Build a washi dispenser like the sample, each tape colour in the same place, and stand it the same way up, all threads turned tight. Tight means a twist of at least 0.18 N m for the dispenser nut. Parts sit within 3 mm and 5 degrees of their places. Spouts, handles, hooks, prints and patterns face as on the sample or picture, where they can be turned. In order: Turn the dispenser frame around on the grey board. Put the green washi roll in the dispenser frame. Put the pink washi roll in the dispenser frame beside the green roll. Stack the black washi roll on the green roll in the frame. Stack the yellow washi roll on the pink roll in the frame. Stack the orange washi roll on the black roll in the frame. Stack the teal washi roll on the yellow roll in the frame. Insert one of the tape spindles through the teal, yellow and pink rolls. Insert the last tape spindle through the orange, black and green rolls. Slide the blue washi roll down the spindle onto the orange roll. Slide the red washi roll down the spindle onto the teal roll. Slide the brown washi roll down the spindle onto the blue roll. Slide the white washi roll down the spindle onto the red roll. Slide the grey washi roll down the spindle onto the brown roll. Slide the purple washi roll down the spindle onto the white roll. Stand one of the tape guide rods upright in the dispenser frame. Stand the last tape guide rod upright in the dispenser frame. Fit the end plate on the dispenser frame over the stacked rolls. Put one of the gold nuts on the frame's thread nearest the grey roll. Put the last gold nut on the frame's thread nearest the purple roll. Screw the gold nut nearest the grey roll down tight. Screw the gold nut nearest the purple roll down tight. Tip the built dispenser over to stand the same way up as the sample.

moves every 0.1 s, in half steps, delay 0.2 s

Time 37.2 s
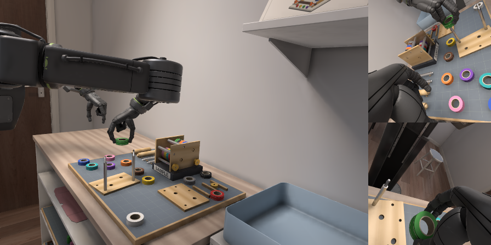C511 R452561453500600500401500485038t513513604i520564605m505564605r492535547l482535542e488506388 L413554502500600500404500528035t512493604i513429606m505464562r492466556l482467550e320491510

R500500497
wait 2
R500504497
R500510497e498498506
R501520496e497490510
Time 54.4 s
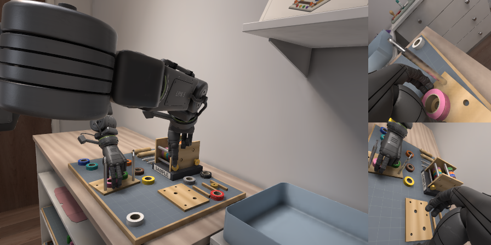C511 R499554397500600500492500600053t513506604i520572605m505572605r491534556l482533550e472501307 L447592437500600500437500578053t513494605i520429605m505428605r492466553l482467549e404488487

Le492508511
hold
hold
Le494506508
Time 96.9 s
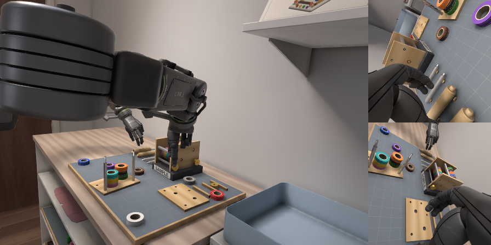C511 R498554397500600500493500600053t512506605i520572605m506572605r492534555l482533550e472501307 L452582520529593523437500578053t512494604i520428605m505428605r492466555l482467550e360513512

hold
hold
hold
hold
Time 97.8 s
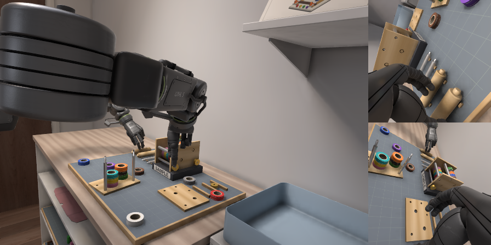C511 R498554397500600500493500600053t512506605i520572605m506572605r492534555l482533550e472502307 L453588524530592525437500578043t512489604i520434605m505433605r492466555l482467550e362518511

L497528500t500496500m500504500
hold
L498506499t500499500
Lt500498500i499501500m500502500
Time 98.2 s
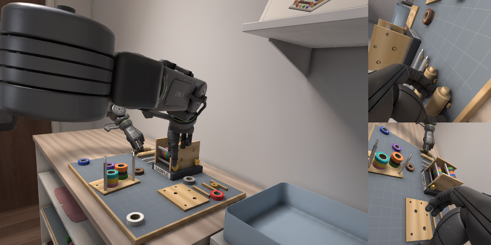C511 R498554397500600500493500600053t512506605i520572605m506572605r492534555l482533550e472502307 L453593524530592524437500577034t512484604i520437605m505438605r492466555l482467550e363522510

Lt501493499i499504500m500504499r500500499l501500499
Lt500499500i500500501m500499500r500500501l501500500
Lt500502500i500499500m500498500
Lt500498501i500504500m500504501r500500501
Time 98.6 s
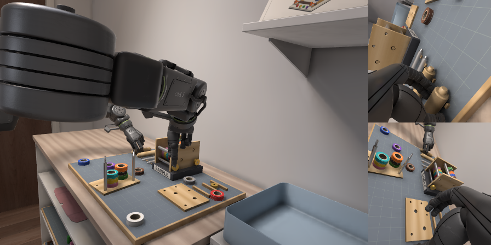C511 R498554397500600500493500600053t512506605i520572605m506572605r492534555l482533550e472502307 L453593524530592524436500577028t513480604i520440605m505440605r492466555l482467549e363522510

Li500506499m500505500
Li500505500m500505500
Lt500495500i500505500m500506500
Lt500495500
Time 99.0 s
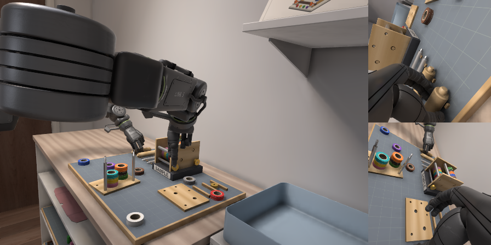C511 R498554397500600500493500600053t512506605i520572605m506572605r492534555l482533550e472502307 L453593524530592524436500577023t513479605i520444605m505443605r492466556l482467550e363522510

Lt499500500m500501500
Lt500495498m500502498r500500499
Lt501490497i500503499m500504498r500500498l500500498
Lt501486496i499505498m500506497r500500497
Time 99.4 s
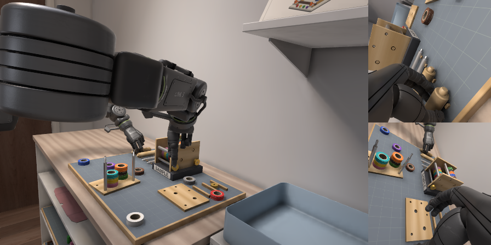C511 R498554397500600500493500600053t512506605i520572605m506572605r492534555l482533550e472502307 L453593524530592525436500577021t513478605i520446606m505445606r492466556l482467550e363522510

Lt501488497l500500498
Lt501488497i499506498m500507498r500500498l500500498
Lr500500498
L497494500r500500498l500500498
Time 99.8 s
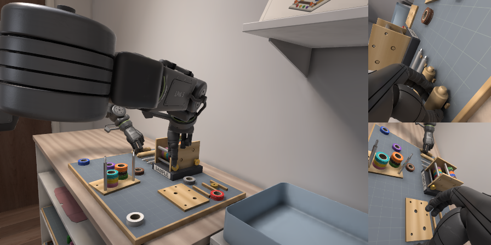C511 R498554397500600500493500600053t512506605i520572605m506572605r492534555l482533550e472502307 L453593524530592524436500577018t513477604i519446605m506445605r492466552l482467547e363522510

L497488500
L498476496r500500498l501499498
L498462489494496501500
L498442476486490502500r500500498l500499498e486460512
L495420459476484502500e478448516
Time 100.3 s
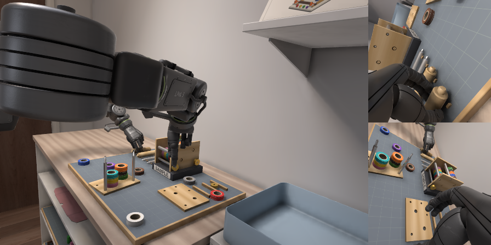C511 R498554397500600500493500600053t512506605i520572605m506572605r492534555l482533550e472502307 L453591523530592524436501577018t513477604i520446605m506446606r492467550l482466545e362520510

L496402445468478504500
L493392435462474505500r500499499l500499499
L493390431459472505500
L493396428458470504500
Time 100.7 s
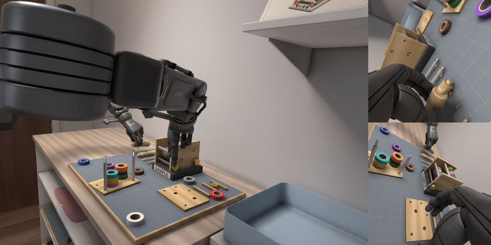C511 R498554397500600500493500600053t512506605i520572605m506572605r492534555l482533550e472501307 L453579517527595515430509571018t513477604i520446605m506446606r492467549l482465543e358511513

L493416428455470504500e473456507
L492442425455470504500r499499499
L493466428455472504500
L493484428456472505500
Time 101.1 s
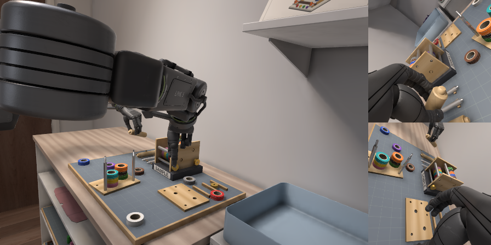C511 R498554397500600500493500600053t512506605i520572605m506572605r492534555l482533550e472502307 L452564505524597498419521555018t513477604i520446605m506446606r492466548l482465543e353504515

L493494428456472505500
L493498428458470504500
L493500428458470504500
L490500429458470504500
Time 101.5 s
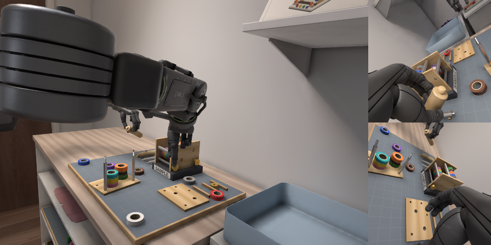C511 R498554397500600500493500600053t512506605i520572605m506572605r492534555l482533550e472502307 L451561493523595478411529535018t513477604i520446605m506446606r491465547l482464543e351503515

L490502429458470504500
L490502429458470504500
L491502427458472504500
L491500427456472505500
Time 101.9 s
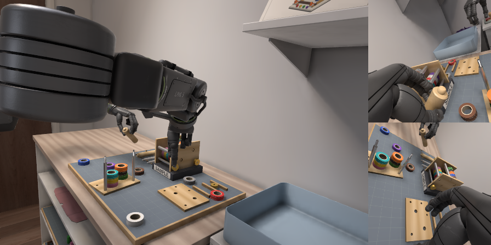C511 R498554397500600500493500600053t512506605i520572605m506572605r492534555l482533550e472502307 L450561481526588461406533512018t513477604i520446605m506446606r491465547l482464543e350502515

L491500427456472505500
L491500427456470505500
L491502427458470504500e517518497
L491502427458470504500e514528498
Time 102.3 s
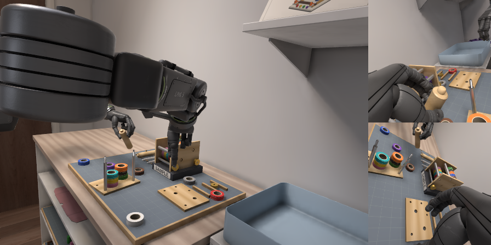C511 R498554397500600500493500600053t512506605i520572605m506572605r492534555l482533550e472502307 L449561470531578446405530490018t513477604i520446605m506446606r491465547l482464543e352501515

L488504427458470504500e516540495
L488504427458470504500
L488504427458470504500
L490502426458472504500
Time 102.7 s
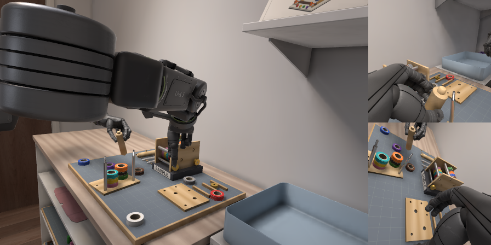C511 R498554397500600500493500600053t512506605i520572605m506572605r492534555l482533550e472501307 L448561458539565435408523468018t513477604i520446605m506446605r491465547l482464543e354506514

L491502427458472504500
L490502429459472505500
L491502437465476504500
L491502451473480503500
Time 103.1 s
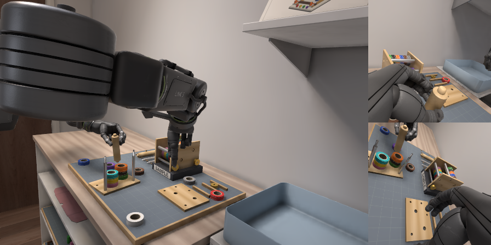C511 R498554397500600500493500600053t512506605i520572605m506572605r492534555l482533550e472501307 L447562446548550428414511449018t513477604i520446605m506446605r491465547l482464543e358514513

L494500468482488501500
hold
hold
L497500498498498499500
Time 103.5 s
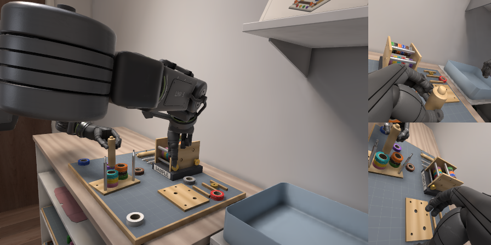C511 R499554397500600500493500600053t512506605i520572605m506572605r492534555l482533550e472501307 L447562438555540427420501440018t513477604i520446605m506446605r491465547l482464543e360521511

hold
hold
hold
L497502500502500501500
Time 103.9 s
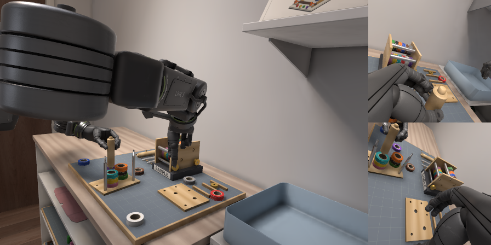C511 R499554397500600500493500600053t512506605i520572605m506572605r492534555l482533550e472501307 L446562438556539427421500439018t513477604i520446605m506446605r491465547l482464543e360521510

L500506500i500505499m499507497r500499500
L500514500506500502500
L499520502508500503500
L497520500508500503500
L497516500506500502500
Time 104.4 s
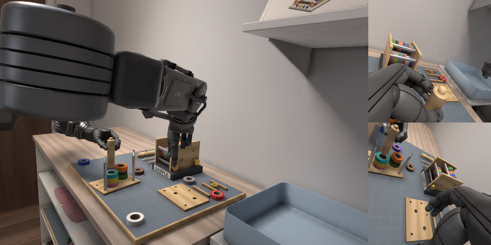C511 R499554397500600500493500600053t512506605i520572605m506572605r492534555l482533550e472501307 L447563438556541428421501439018t513477604i520446605m505446605r491464547l482464543e361522510

L497516500
L498516499
L498520499
L498522499
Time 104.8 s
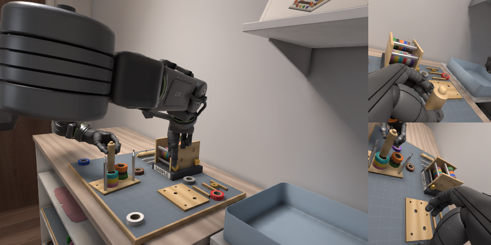C511 R499554397500600500493500600053t512506605i520572605m506572605r492534555l482533550e472501307 L447566438555544429421502439018t513477604i520446605m505446605r491464547l482464543e362523510

L497522500
L497522500
L497522500
L497522500
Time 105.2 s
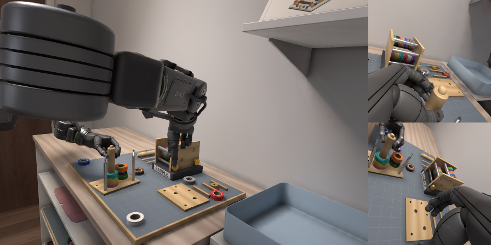C511 R499554397500600500493500600053t512506605i520572605m506572605r492534555l482533550e472501307 L447570438555544429421502439018t513477604i520446605m505446605r491464547l482464543e362525509

L497522500
L497522500502500501500
L497518500
L497514500
